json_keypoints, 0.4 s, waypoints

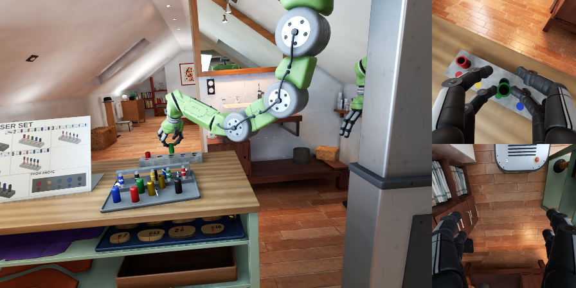R 357 -155 127, 0 0 -100, 0 100 0, 126, tips 18 -74 147, 18 74 147, -18 74 147, -18 -74 147. L 531 654 107, 58 28 -77, 45 -89 1, 34, tips 18 25 146, 18 -25 147, -18 -17 148, -18 18 148. Base. Camera -585 448 369, 97 -1 -25, -3 -100 -7
{"right": {"points": [356.9, -154.7, 247.4, 356.7, -227.9, 127.5, 356.7, -81.8, 127.4], "thumb": [18.4, -73.8, 146.7], "index": [18.4, 73.6, 146.7], "middle": [-18.4, 73.6, 146.7], "ring": [-18.4, -73.6, 146.7]}, "left": {"points": [461.7, 619.8, 198.7, 543.0, 629.8, 107.0, 518.7, 678.1, 106.6], "thumb": [18.4, 25.1, 146.5], "index": [18.4, -24.9, 146.9], "middle": [-18.4, -17.2, 147.6], "ring": [-18.4, 18.1, 147.8]}, "base": [0.0, 0.0, 0.000]}

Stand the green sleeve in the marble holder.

{"right": {"points": [356.5, -155.0, 247.5, 356.3, -228.0, 127.5, 356.3, -81.9, 127.6]}, "left": {"points": [461.4, 619.5, 191.0, 543.1, 629.5, 99.5, 518.7, 678.0, 99.1], "thumb": [18.4, 25.0, 147.2], "index": [18.4, -25.2, 147.0], "middle": [-18.4, -10.0, 145.2], "ring": [-18.4, 10.5, 145.6]}, "base": [0.1, 0.0, 0.000]}
